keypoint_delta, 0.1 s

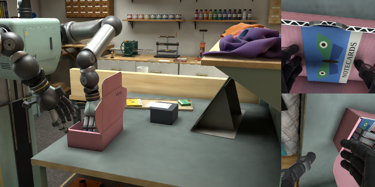R -257 358 931, 40 88 25, -5 -25 97, 47, tips 0 -33 145, 23 32 147, 0 32 146, -23 31 147. L -175 480 1127, 13 99 -6, 28 1 96, 102, tips 0 60 145, 23 -62 146, 0 -59 147, -23 -59 147. Base. Camera 1352, 0 26 96, 100 0 0

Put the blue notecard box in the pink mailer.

R500500500500501496500499504t500500500i500500500m500500500r500500500 L499483500502500505500500496t500500500i500505501m500500500r500500500 B500500500
